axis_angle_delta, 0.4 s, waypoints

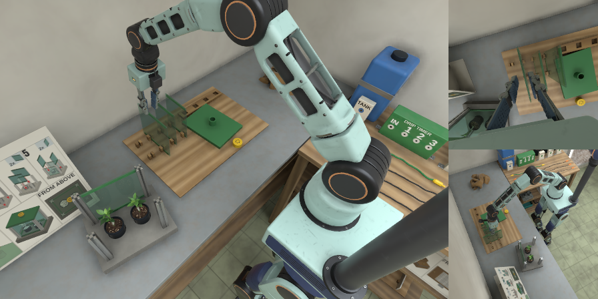R 669 72 218, 16 0 -99, 1 -100 0, 28. Base. Camera 35 426 869, 39 -48 -78, -73 -69 6

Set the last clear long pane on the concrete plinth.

position: -0.3 0.3 -5.4; rotation: 0.00 0.00 -1.00 1.0
base: 0.0 0.0 0.0
